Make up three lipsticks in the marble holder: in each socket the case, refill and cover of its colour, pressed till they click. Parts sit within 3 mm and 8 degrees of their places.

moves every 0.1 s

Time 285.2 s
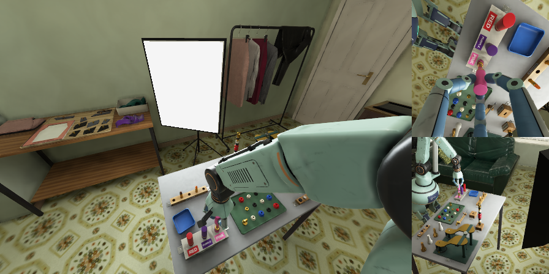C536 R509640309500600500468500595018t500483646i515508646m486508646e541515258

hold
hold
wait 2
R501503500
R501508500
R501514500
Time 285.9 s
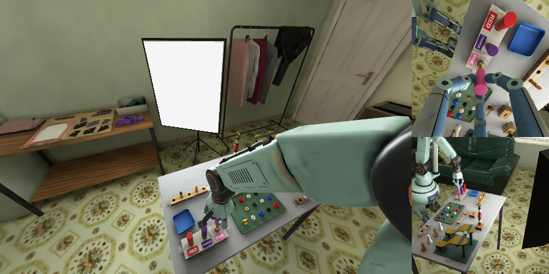C536 R510641309500600500468500595018t500483646i515508646m486508646e540515260

R501519500
R500520500
R500519500
R500515500
R500511500
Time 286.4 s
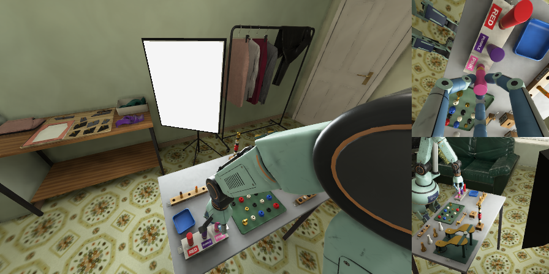C536 R510651309500600500468500595018t500483646i515508646m486508646e536518267

R500508500
R501506500
hold
R500501500
Ri492494496
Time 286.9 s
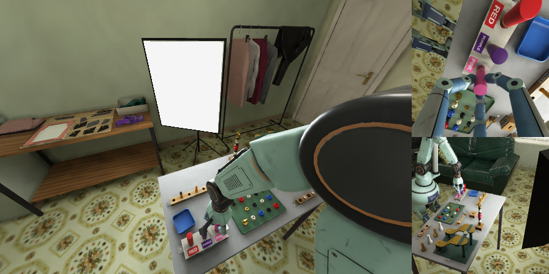C536 R510654309500600500468500595018t500483646i515508646m486508646e535519269

hold
Rt500510495i489492494m512493493
R500502500t500517491i480488488m520488487
R500504500t500520488i475486483m525486482
R500507500t500521488i474485482m526486482
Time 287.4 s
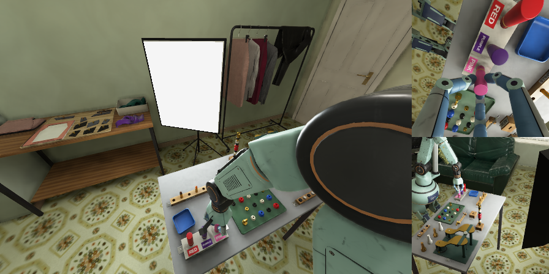C536 R510655309500600500468500595017t500484645i515508646m486507646e535519270

R500509500t500521488i474485481m526485481
R500509500i473484481m527485481
R500512500
R500512500i473485481m528486480
R500512499
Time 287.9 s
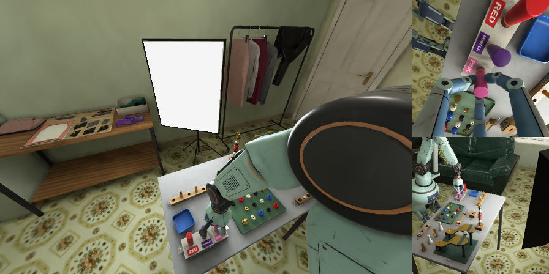C536 R510657310500600501468499595015t500485645i515507645m486505644e534520272

hold
R499508500
R499504500
R499499500
R499497500
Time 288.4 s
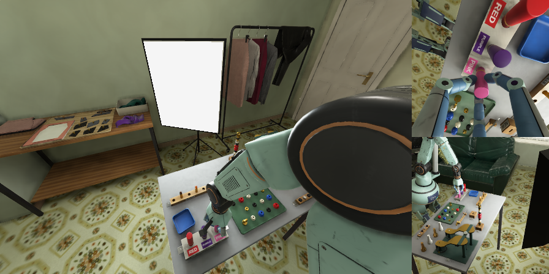C536 R510656309500600500468500595015t500485644i516507645m486504644e534520271

R500495500
R500494500
R500495500
R500497500
hold
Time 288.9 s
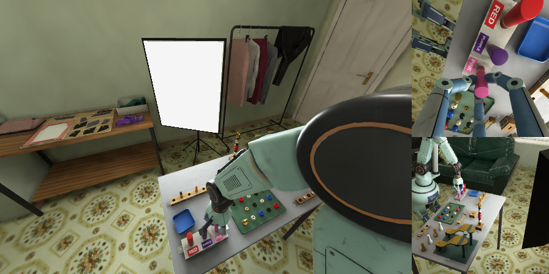C536 R510654309500600500468500595015t500485644i516508645m486504644e535519269

hold
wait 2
R500504500t500510495i485492492m515494492
R500508500t500500499i499500500m501500500
R500506500t500498500i502501500m498501500
R500502500t500496500i503502500m497502500
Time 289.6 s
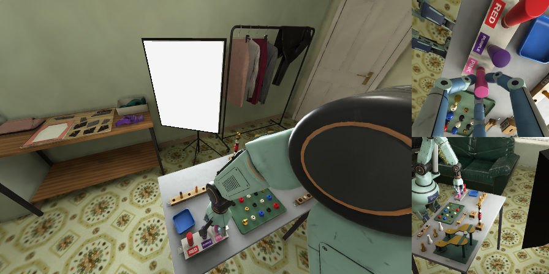C536 R510656309500600500468500595019t500483645i517509646m484505645e534520271

Rt500491501i507505500m492506500
Rt500489501i508506500m490509501
Rt500492501i506504500m493507501
Rt500496501i503502501m497504501
hold
hold
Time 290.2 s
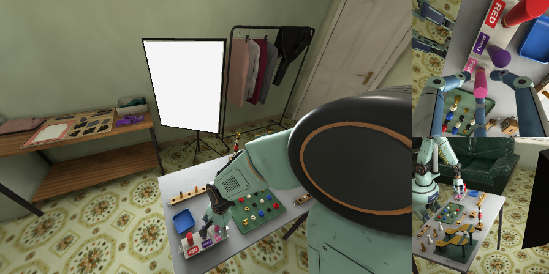C536 R510656309500600500468500595042t500471646i526514647m475514646e534520271

hold
R500496500t500496500i503502500m496502500
R500491500
R500486500m497502500
R500481500
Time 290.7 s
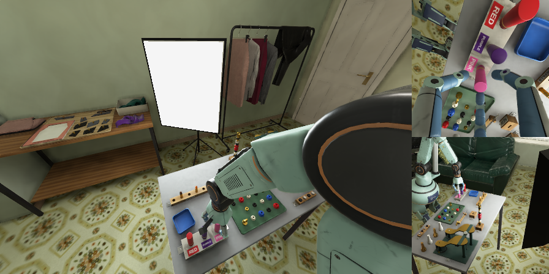C536 R510652309500600500468500595049t500468646i528516647m472516646e536519268

R500474500
R501468498
R502464495
R503463493
R504467493
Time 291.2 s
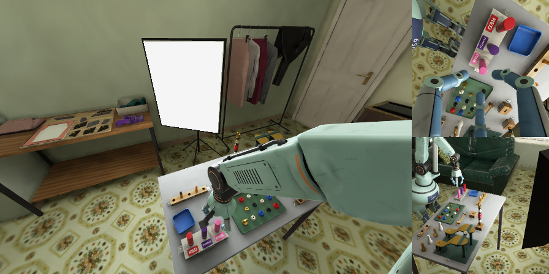C536 R511634307500600501468499595049t500467646i529516647m471516646e544513254

R504473493
R502482495
R501490497
R501495499
hold
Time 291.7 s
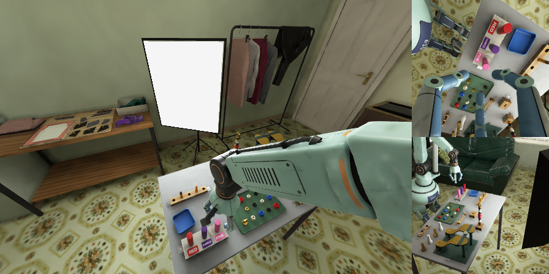C536 R512626305500600500468500595049t500467646i529516647m471516646e548512246

hold
hold
hold
hold
hold
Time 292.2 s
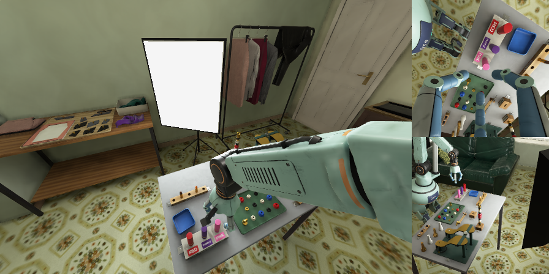C536 R512626305500600500468500595049t500467646i529516647m471516646e548512246

hold
hold
hold
hold
hold
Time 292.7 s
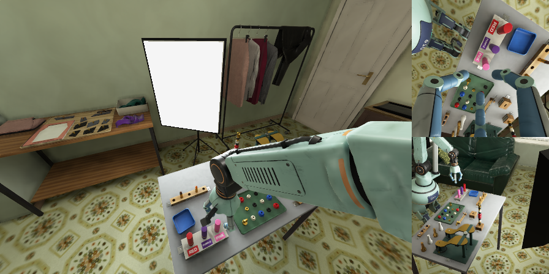C536 R512627305500600500468500595049t500467646i529516647m471516646e548512246

done
